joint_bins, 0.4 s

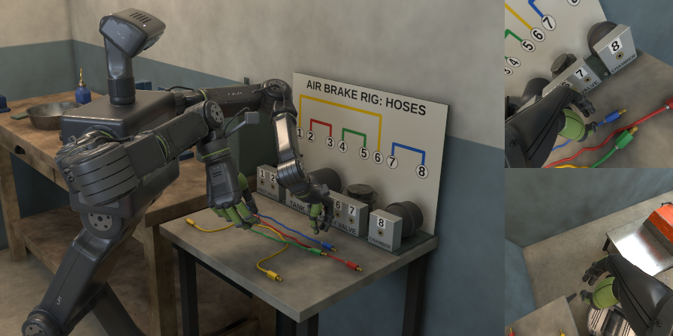R joints 114 51 -92 133 -93 100 -8, 402 -177 289, 37 43 -82, 17 -90 -40, 16, tips 15 31 124, 23 62 125, 6 62 126, -10 40 66, -21 39 60. L joints 94 42 -122 110 -127 87 -44, 465 269 50, 0 0 -100, -52 -86 0, 15, tips 15 -32 124, 23 -62 126, 6 -62 125, -10 -40 66, -21 -39 60. Torso joints 464. Base. Camera 730 -1238 816, -28 89 -36, 96 29 -1

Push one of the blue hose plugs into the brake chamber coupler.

128 128 128 128 128 128 128 42 128 128 128 128 128 128 128 128 128 128 128 128 128 128 128 121 126 125 126 120 122 130 41 128 128 128 128 128 128 128 128 128 128 128 128 128 128 128 128 128 128 128
